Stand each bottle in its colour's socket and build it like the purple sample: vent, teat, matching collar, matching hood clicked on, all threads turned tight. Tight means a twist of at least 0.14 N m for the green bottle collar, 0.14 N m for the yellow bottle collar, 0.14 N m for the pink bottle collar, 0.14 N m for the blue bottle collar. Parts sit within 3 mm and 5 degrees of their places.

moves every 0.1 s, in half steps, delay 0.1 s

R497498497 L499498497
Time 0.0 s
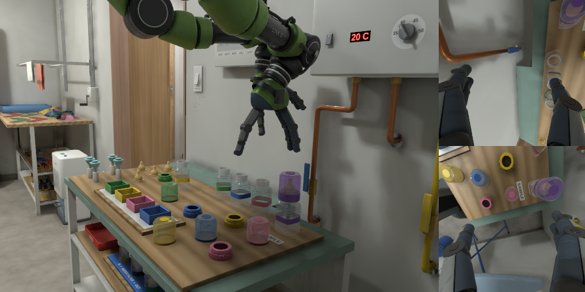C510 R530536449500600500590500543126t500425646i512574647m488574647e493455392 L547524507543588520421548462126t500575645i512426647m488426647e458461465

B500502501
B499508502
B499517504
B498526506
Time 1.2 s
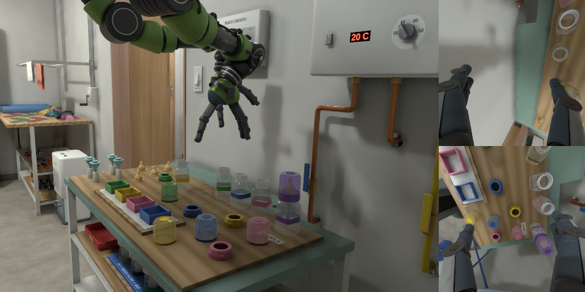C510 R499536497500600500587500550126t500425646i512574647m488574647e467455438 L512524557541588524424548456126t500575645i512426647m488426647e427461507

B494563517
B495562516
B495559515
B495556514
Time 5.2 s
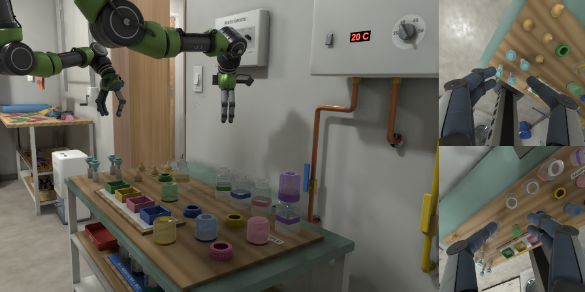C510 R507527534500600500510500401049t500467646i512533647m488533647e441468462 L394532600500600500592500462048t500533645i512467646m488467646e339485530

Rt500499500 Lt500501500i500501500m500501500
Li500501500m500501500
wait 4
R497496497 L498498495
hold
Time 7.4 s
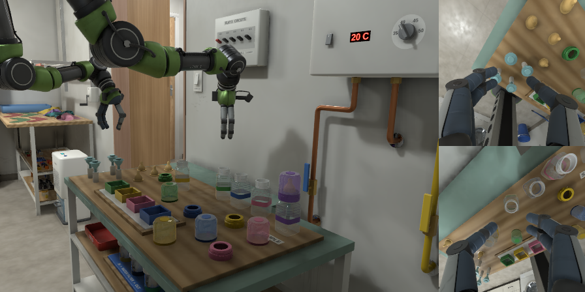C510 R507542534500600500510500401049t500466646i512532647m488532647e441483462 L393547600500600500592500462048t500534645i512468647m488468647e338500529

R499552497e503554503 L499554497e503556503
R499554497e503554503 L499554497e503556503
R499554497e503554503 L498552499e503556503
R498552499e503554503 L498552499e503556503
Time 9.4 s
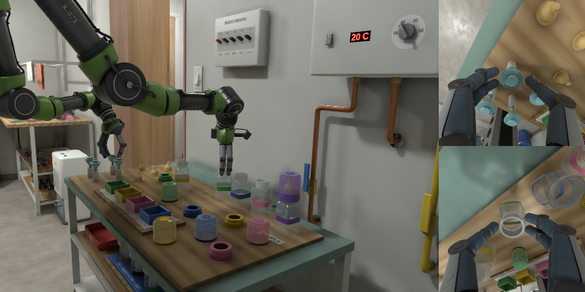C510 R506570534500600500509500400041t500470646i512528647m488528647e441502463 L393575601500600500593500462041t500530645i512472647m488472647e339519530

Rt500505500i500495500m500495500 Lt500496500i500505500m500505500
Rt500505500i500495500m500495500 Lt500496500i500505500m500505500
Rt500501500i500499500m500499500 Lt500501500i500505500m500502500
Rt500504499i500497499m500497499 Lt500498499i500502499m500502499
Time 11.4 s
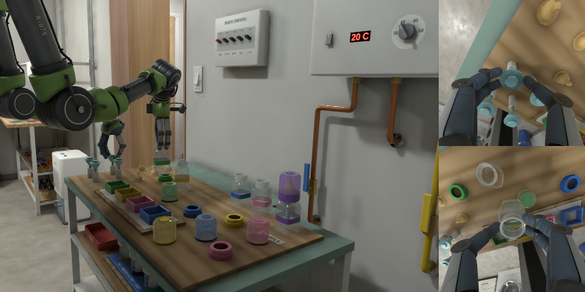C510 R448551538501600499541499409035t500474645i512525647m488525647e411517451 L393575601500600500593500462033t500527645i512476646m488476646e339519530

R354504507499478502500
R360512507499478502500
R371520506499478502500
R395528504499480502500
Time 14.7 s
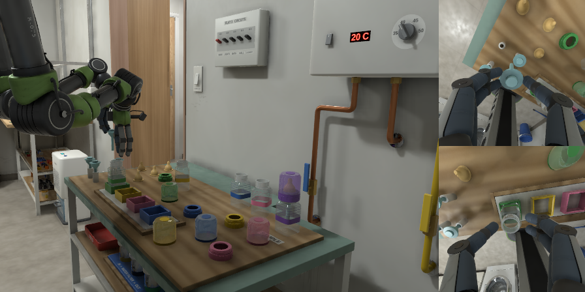C510 R424556543499600499550499413047t500467645i512531647m488532647e405518448 L399545583499600500591501458033t500527645i512476646m488476646e337520524

R635484538501532498500 L546466368500508500500
R639494539501530498500 L547474364500508500500
R641504540501530498500 L547482364500508500500
R637510539501530498500 L547488364498508499500
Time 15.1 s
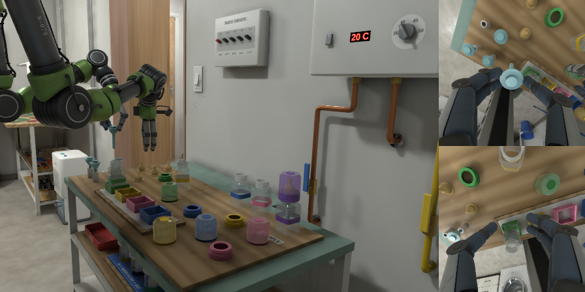C510 R446554549499600499534499406048t500467645i512532647m488532647e413514458 L407540562499600501589502454033t500527645i512476646m488476646e333520518

R629520536501530498500 L542498373498508499500
R614526533501528498500 L537506386498506499500
R587530524503524499500 L529518410498506499500
R560530516503520497500 L522524438
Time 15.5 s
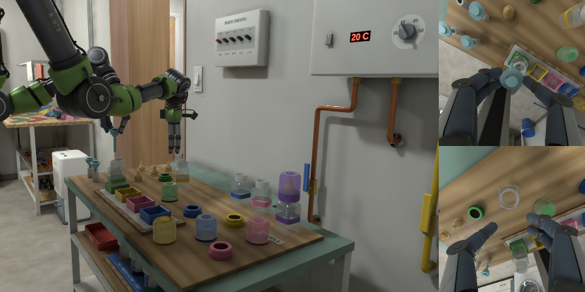C510 R465558555499600499519499402048t500467645i512532647m488532647e422509466 L414541544498600501587502451033t500527645i512476646m488476646e329520516

R533524507 L510522465500504500500
R516516503501508498500 L504516482
hold
R502502501
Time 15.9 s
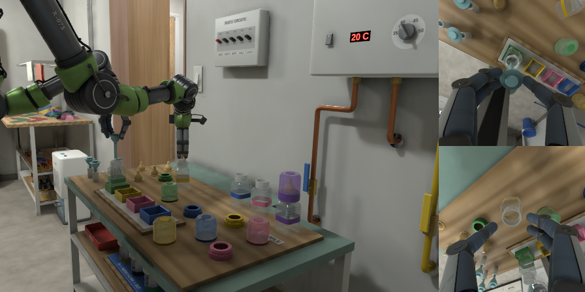C510 R469562556499600500513500401048t500467645i512532647m488532647e424508467 L415544539498600501586502449033t500527645i512476646m488476646e328520515

hold
hold
hold
R499516497 L497500501502500494500
R499532497501498498500 L497504503503500492500
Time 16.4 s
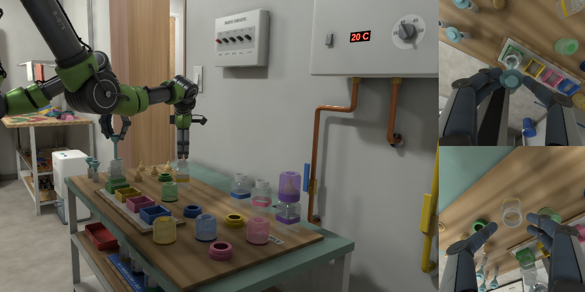C510 R470562557500600500513500401048t500467645i512532647m488532647e424508467 L415544539499600501586502449033t500527645i512476646m488476646e327520515

R497542497 L496520501503500492500
R498538499 L498536499
R499528497 L498558499
R500518500t500504500i500496500m500495500 L498572499
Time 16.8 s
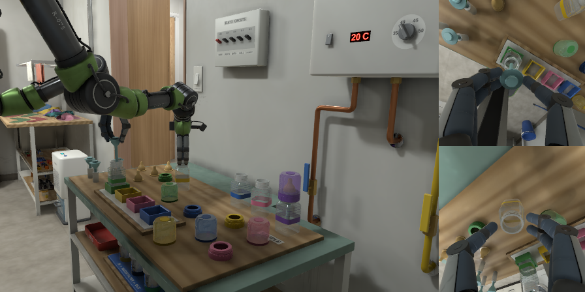C510 R469569556500600500514500401048t500467645i512532647m488532647e424508467 L415549540502600502586499449033t500527645i512476646m488476646e324520514

R499510497t500505500i500495500 L498576499
Ri500495500m500494500 L499570497
R499502497t500505500i500495500m500494500 L499556497
Rt500505500i500495500m500494500 L499540497
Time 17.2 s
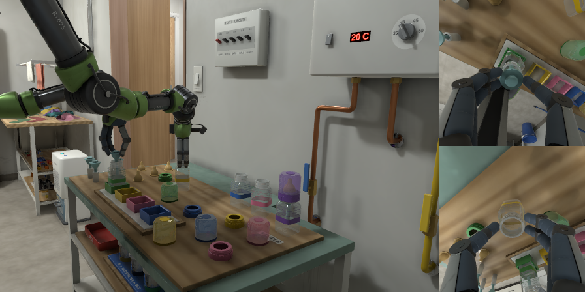C510 R469570556500600500514500401038t500472645i512527647m488527647e424508467 L415561540502600502586499449033t500527645i512476646m488476646e321520512

Rt500505500i500495500m500494500 L498524499
Rt500499500i500495500m500500499 L498514499
Rt500503499i500498499m500497499
Rt500505498i500498499m500495498
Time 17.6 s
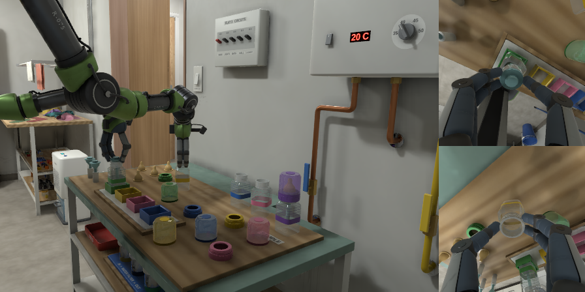C510 R469570556500600500514500401036t500472646i512524647m488526647e424508467 L415564540502600502586499449033t500527645i512476646m488476646e321519512

Ri500499499m500496499
Rt500504499
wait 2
R498472499t500505499i500496499m500495499 Lt500498500i500501500m500501500
R494442494500496500500t500506499m500494499 L499498497t500499500i500501500m500501500
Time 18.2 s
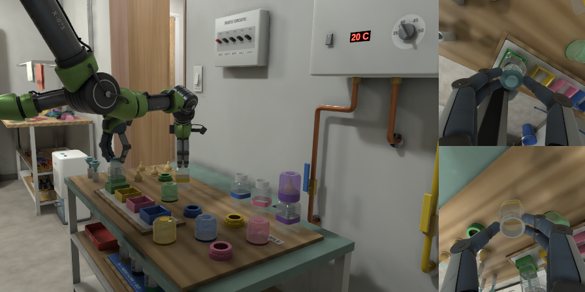C510 R469570556500600500514500401035t500473645i512525646m488525647e424508467 L415564540502600502586499449033t500527645i512476646m488476646e321519512

R474416476500488500500 L499496497t500502500i500498500m500498500
R451408453500480500500i500496499 L499490497t500503500i500497500m500497500
R427420430500472500500t500507499i500495499 L499468497t500504500i500496500m500496500
R409436414498470499500t500507498m500493498 L495446502500498500500t500500499i500499500m500499500
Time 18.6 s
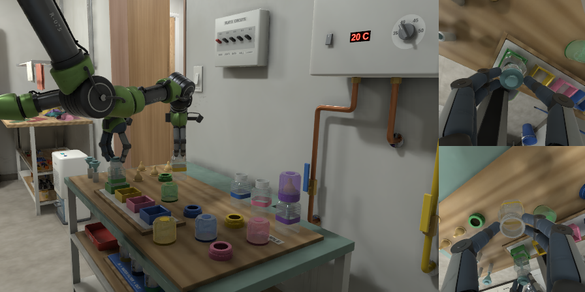C510 R464556551501600500523500403034t500474645i512525646m488525647e420511462 L415563540502600502586499449039t500530645i512473647m488473647e321519512

R398458403497468501500t500508498 L479432524500494500500t500504500i500494500m500495500
R393474400497468501500 L457434551500488500500m500495500
R391490399497466501500t500507498i500494499 L433452576499484502500
R391500399497466501500 L419474593499484502500
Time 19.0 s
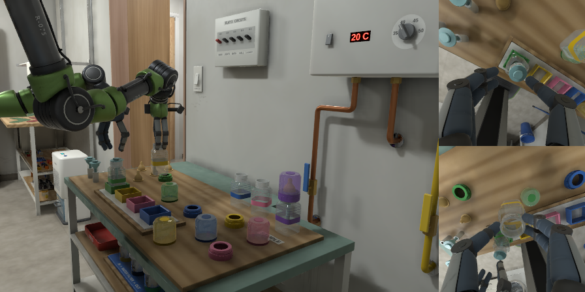C510 R447551536501600500539500408034t500474645i512525646m488525647e410517449 L410553546502600502589499454047t500533645i512468647m488469647e321519511

R399512406497468501500 L412492601499484502500
R410522416497470501500 L409504604499484502500
R433530437498474499500 L409514604499484502500
R456534457498480499500 L409522604499486502500
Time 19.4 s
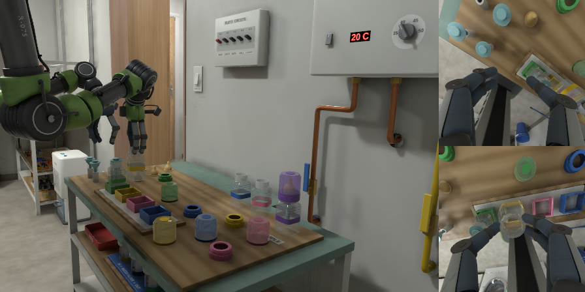C510 R433554522501600499554499416034t500474645i512524647m488525647e401520435 L396553563501600501592499462048t500533645i512468647m488468647e323519507

R476528477500488500500 L411530605499486502500
R489520490499494502500 L414536602499486502500
R495510496 L421544593499486502500
L430550580501486503500
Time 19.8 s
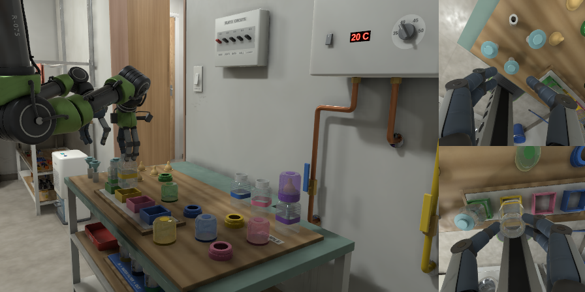C510 R430558519501600499559499419034t500474645i512524647m488525647e399520432 L382558579501600500595499469048t500533645i512468647m488468647e328520508

L446550558501488503500
R499500497 L466546537501490503500
L481534519
L491522507
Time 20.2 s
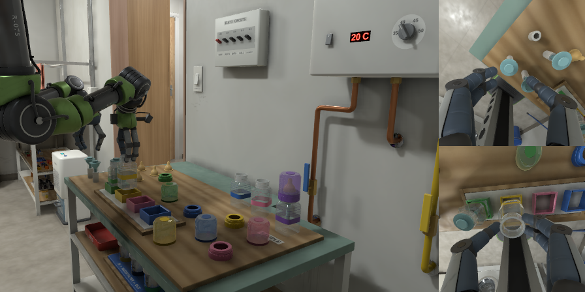C510 R430558519501600499559499419034t500474645i512524647m488525647e399520432 L375566587500600500597500475048t500533645i512468647m488468647e330520510

hold
hold
hold
hold
R501506498502504501500 L499516497
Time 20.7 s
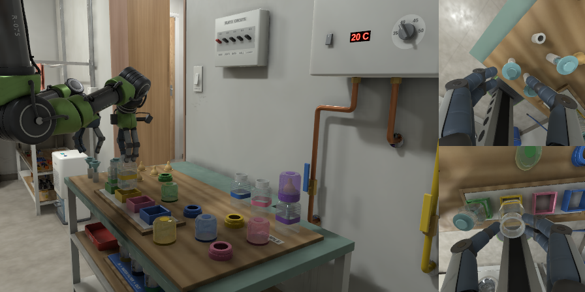C510 R430558519501600499559499419034t500474645i512524647m488525647e399520432 L375567587500600500597500475048t500533645i512468647m488468647e330520510

R503512497503506499500t500505499i500496499m500494499 L498532499
R501522496 L498542499
R501526496m500495499 L498538499
R499532497t500505499i500497499 L498528499
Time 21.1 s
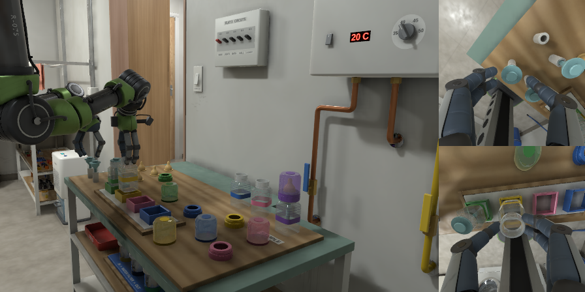C510 R430561519501600500557499418034t500474645i512524647m488525647e399520430 L375573588500600500597500475048t500533645i512468647m488468647e330520510

R499534497 L499518497t500496500i500504500m500504500
R498532499 L501510498t500495500i500505500m500505500
R499528497t500504499 L501506498t500495500i500505500m500505500
R501518498 Lt500495500i500505500m500505500
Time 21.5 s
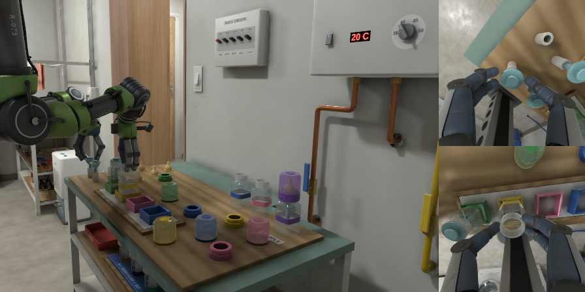C510 R430566519501600500557499418034t500474645i512525646m488525647e398520430 L375575588500600500597500475040t500529645i512472647m488472647e330520510

Lt500495500i500505500m500505500
Rm500496499 Lt500495500i500505500m500505500
Lt500501500i500505500m500500499
Lt500498499i500501499m500502499
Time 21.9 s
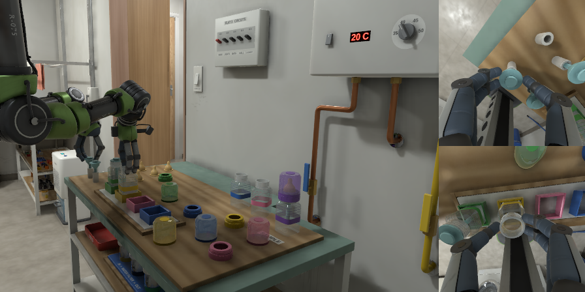C510 R430567519501600500557499418035t500473645i512524646m488525647e398520430 L375575588500600500597500475034t500527646i512476647m488474647e330520510

Lt500495498i500503499m500504499
Rt500502500i500499500m500498500 L499484497t500494499i500501500m500503500
Rt500501500i500500501m500500501 L499458497t500496500i500502500
R498498499t500498500i500502500m500502500 L499426497t500497500
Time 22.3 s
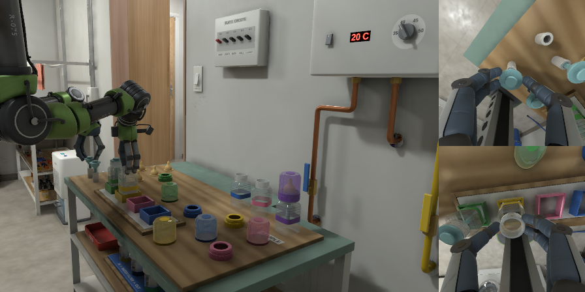C510 R430567519501600500557499418036t500473645i512525647m488526647e398520430 L375573588500600500597500475034t500525645i512475647m488474647e330520510

R498496499t500497500i500503500m500503500 L501394496i500503499
R499482497t500496500i500504500m500504500 L513382481500504500500
R499456497i500503500m500503500 L532386456500508500500
R518436498502502501500t500496500i500505500m500505500 L554404430500510500500t500496499m500504499
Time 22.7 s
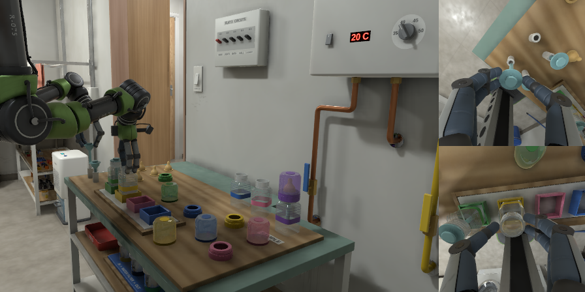C510 R430565519501600500557499418042t500469645i512528647m488529647e398520430 L377556585500600500597500474034t500526646i512476647m488474647e330520511

R552430497502506501500 L569424410500512500500i500503499
R589440495499510502500 L578442398500512500500
R617456492499510502500 L583456393498512499500
R634472493500510500500 L587464390498510499500
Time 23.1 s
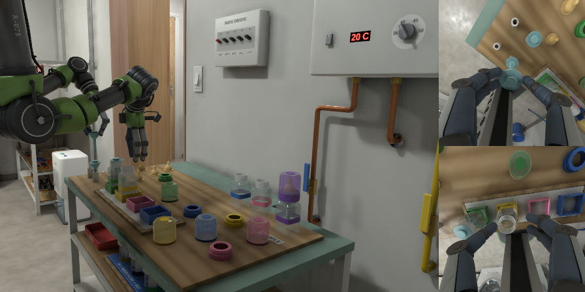C510 R441555519500600500553500415049t500467645i512532647m488533647e403520435 L389546571499600501595501468033t500526646i512476646m488474647e327520509

R641484491500508500500 L587470390498510499500
R641490491498508499500 L585474388498510499500
R641494491501508498500 L586480386498512499500
R641498491501508498500 L586484386500512500500
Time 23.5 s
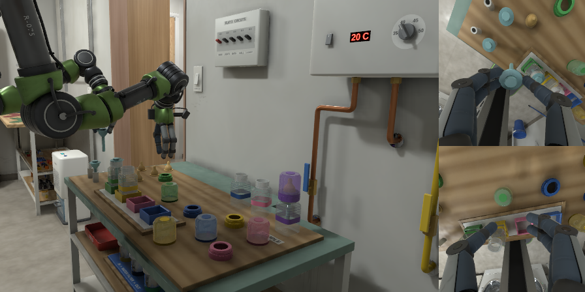C510 R464553518500600500549500413049t500467645i512532647m488533647e413518444 L403541553499600500593501462033t500526646i512476646m488474647e324520511

R641502491501510498500 L588488386501512498500
R641504491 L590492387499510497500
R641506491500508500500 L590496387499510497500
R641508491500508500500 L584500391498512499500
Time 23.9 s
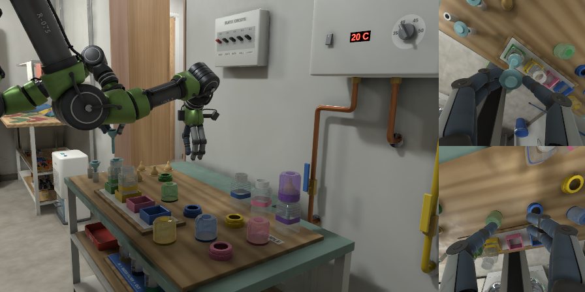C510 R487554517500600500545500411049t500467645i512532647m488533647e427513450 L417540536499600501590501457033t500526646i512476646m488474647e328520516

R640512493501510498500 L578506398498512499500
R634516493501510498500 L565514415498510499500
R623520494499508497500 L547520436500508500500
R602522493501508498500 L529522459500506500500
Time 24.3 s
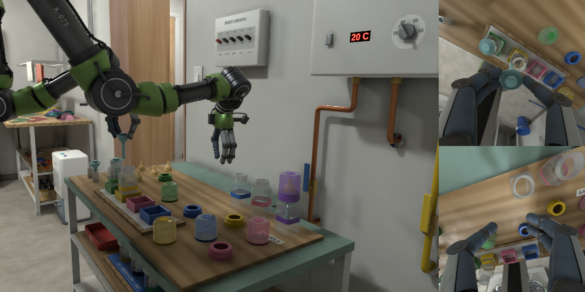C510 R509557516499600500541500409049t500467645i512532647m488533647e442504455 L429542521498600501587502451033t500526646i512476646m488474647e336520518

R576524494501506498500 L514516479
R548522495501506498500 L503512492
R524516498 L499504497499502497500
R511510499 L498502499
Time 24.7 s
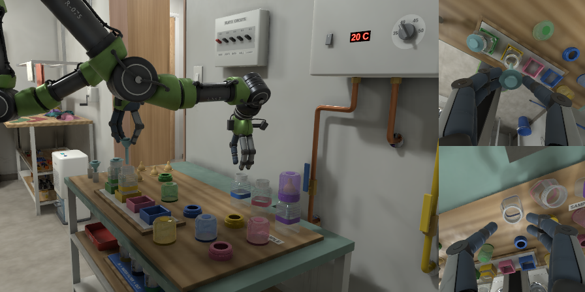C510 R520561516500600500538500407049t500467645i512532647m488533647e451498457 L431544519498600501587502450033t500526646i512476646m488474647e336520518

hold
hold
hold
hold
hold
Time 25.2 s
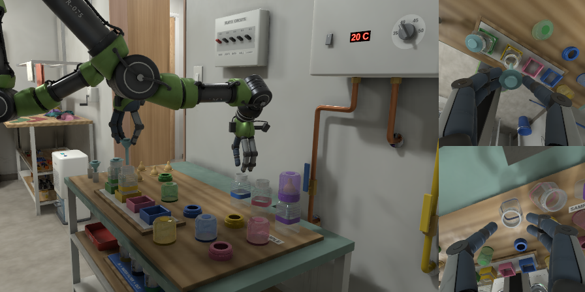C510 R520562516500600500537500407049t500467645i512532647m488533647e451498458 L431544519499600501586501449033t500526646i512476646m488474647e336520518

hold
R496496501 L496498501
hold
hold
R496498501 L497500501
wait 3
R498516499 L499518504
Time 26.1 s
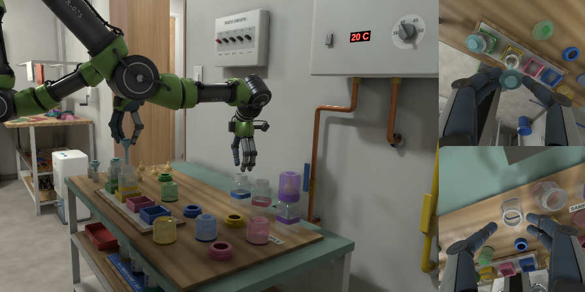C510 R520562516500600500537500407049t500467645i512532647m488533647e451498458 L430544519499600501586501449033t500526646i512476646m488474647e336520518

R496534501 L498538506499500497500
R496542501 L498562506
R496538501 L499574504
R498528499 L498578499
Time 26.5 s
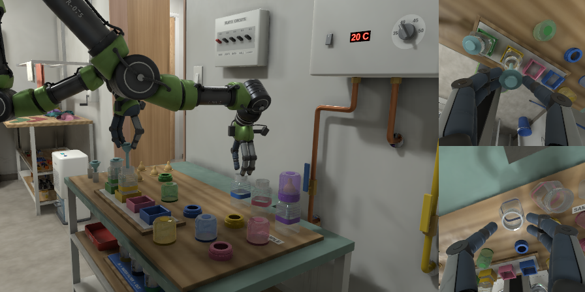C510 R519567516500600500537500407049t500467645i512532647m488533647e451497458 L431551520500600500586500449033t500526646i512476646m488474647e333520518

R498518499t500504500i500496500m500495499 L496570499
R498510499t500505500i500495500m500494499 L496556499
R498506499t500505500i500495500 L498540499
Rt500505500i500495500m500495500 L498526499
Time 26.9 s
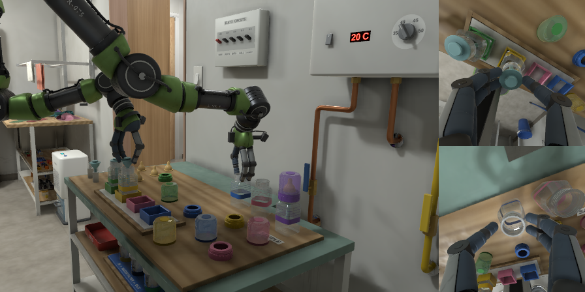C510 R519570516500600500537500407042t500470645i512529647m488529646e452497458 L431562520500600500586500449033t500526646i512476646m488474647e331520517

Rt500505500i500495500m500496500 L498516499
Rt500505500i500495500m500496500
Rt500501500i500499500m500500501
Rt500503499i500497499m500498500
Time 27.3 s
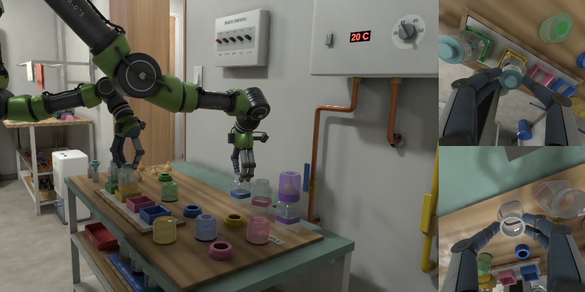C510 R520570516500600500537500407036t500473646i512525647m488526647e452497458 L431564520500600500586500449033t500526646i512476646m488474647e330520517

Rt500504499m500497499
Rt500505499i500495499m500495499
Rt500505499
R496482499t500508498i500494499m500494499 Lt500498500i500501500m500502500
R495456496 L498498499t500501500i500501500m500501500
R477432486i500493498m500494498 L498496499t500502500i500498500m500498500
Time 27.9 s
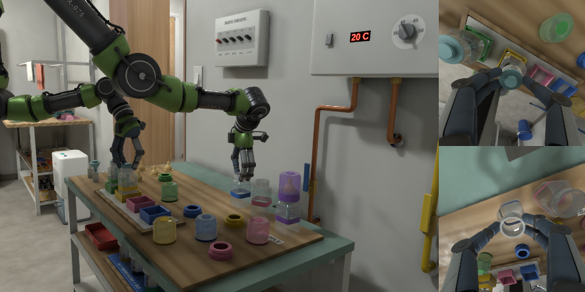C510 R519568516500600500537500407034t500474645i512525647m488525647e451497458 L431564520500600500586500449034t500526646i512475647m488474647e330520517

R446420467t500508498 L498494499t500503500i500497500m500497500
R411426446 L498480499t500503500i500495500m500495500
R388440432 L498456499t500504500
R374454423497500501500 L500440519t500501500i500499500m500501500
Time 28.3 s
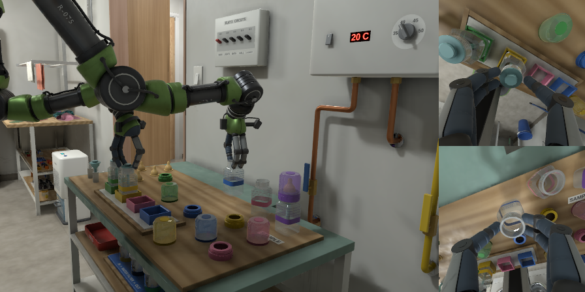C510 R509557510501600501537500407033t500474645i512524647m488525646e439507451 L431562520500600500586500449042t500530646i512471647m488470647e331520517

R371468421 L503436554500504500500m500502500
R369478421 L505450590500506500500
R369486421 L506470618500508500500t500499500
R367492420 L505490633500508500500
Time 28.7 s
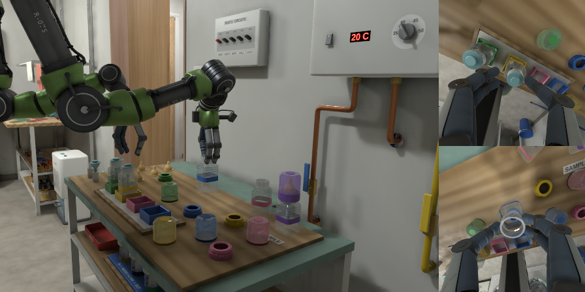C510 R489552497501600500537500407033t500474645i512524647m488525646e421516441 L431553531500600500585500447041t500530646i512472647m488472647e336520518

R367498418497498501500 L507502638500508500500
R372504422 L507512640502508501500
R381512427 L507518640502508501500
R404520441 L507522640502506501500
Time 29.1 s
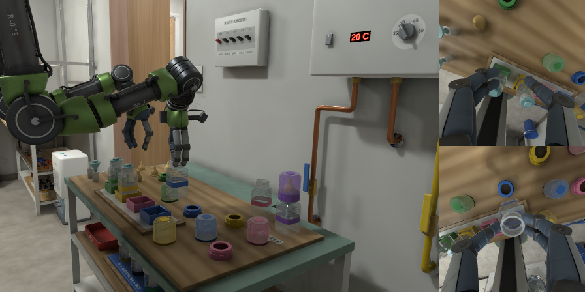C510 R468553484501600499538499407033t500474645i512524647m488525646e401520430 L433555553500600499582500443040t500529646i512472647m488472647e344519524

R430528457 L507526638502506501500
R458528475 L508532636500506500500
R479522486 L507538634500508500500
R491514495 L507544632503508499500
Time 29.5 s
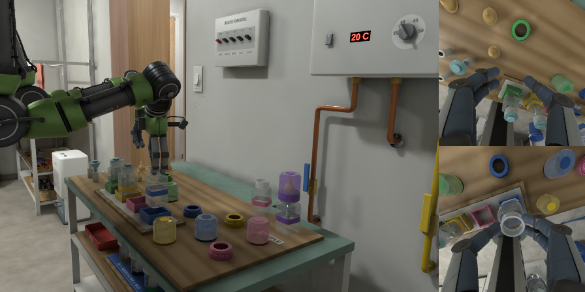C510 R460557479500600499538499408033t500474645i512524647m488525646e391520425 L434560576500600499580500440040t500529646i512472647m488472647e353517534

L506550629503508499500
L505556620503506499500
L504562605502506501500
L502562579
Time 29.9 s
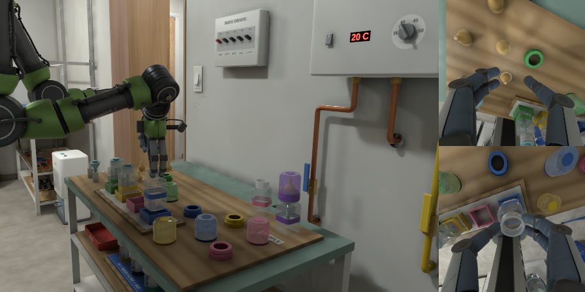C510 R459558479500600499538499408033t500474645i512524647m488525646e391520425 L435569596500600499578500437040t500529646i512472647m488472647e361512545

L501558551502504501500
L499544527
L498528512501502498500
L499514504
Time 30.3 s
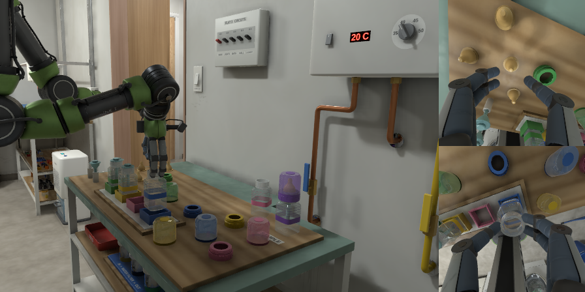C510 R459558479500600499538499408033t500474645i512524647m488525646e391520425 L435577602500600500577500436040t500529646i512472647m488472647e364509551

hold
hold
hold
hold
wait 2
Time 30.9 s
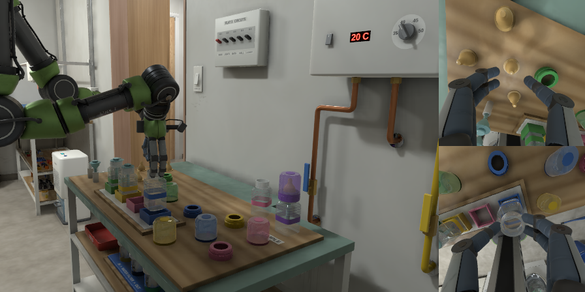C510 R459558479500600499538499408033t500474645i512524647m488525646e391520425 L436578603500600500577500436040t500529646i512472647m488472647e364508551

R499500497 L499498497
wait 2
R499504497500498500500 L499526497
R499508497500496500500 L498552495502502501500
R499516497 L498566495
R498522499500496500500 L497562497
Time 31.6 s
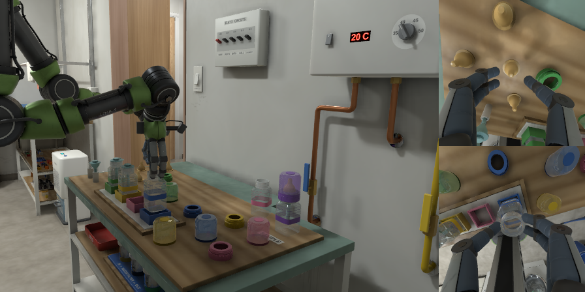C510 R459559479500600499539499408033t500474645i512524647m488525646e391520425 L435584602500600500576500435040t500529646i512472647m488472647e365508552

R498530499 L498546499
R498534499 L498530499t500495500i500504500m500505500
R499534497 L498518499i500505500
R499528497 Lt500494500i500505500m500505500
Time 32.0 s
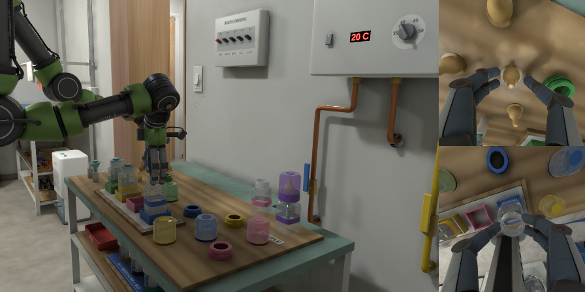C510 R459565479500600499540499409033t500474645i512524647m488525646e390520424 L435591602500600500576500435034t500526646i512474647m488475647e366507553

R499518497 L499504497t500494500i500505500m500505500
Lt500494500i500505500m500505500
Lt500494500i500505500m500505500
Lt500499500i500501500m500505500
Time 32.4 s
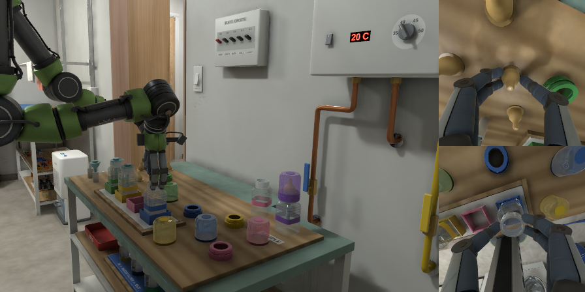C510 R459567479500600499540499409033t500474645i512524646m488525646e390520424 L435591602500600500576500435024t500521646i512479647m488480647e366506554

Lt500497499i500502499m500502499
Lt500494497i500505498m500504498
Rt500504499i500497500m500497500 L499484497t500492497i500506498m500505498
Rt500501500i500500501m500500501 L499458497t500494498i500504499m500504499
R499500497t500498500i500502500m500502500 L498426487m500505499
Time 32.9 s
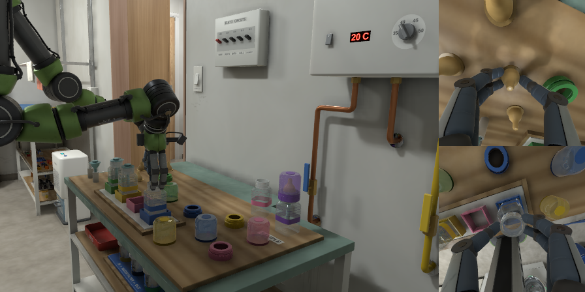C510 R459567479500600499540499409034t500474645i512524647m488525646e390520424 L435590602500600501576500435023t500520645i512479647m488480647e366507553

R499498497t500497500i500503500m500503500 L497402467500498500500i500505499
R499482497t500496500i500504499m500504499 L496392439m500505498
R498456499 L492396413t500494498i500506498m500506498
R516436503500502500500t500496500i500505500m500504500 L490408393t500493498
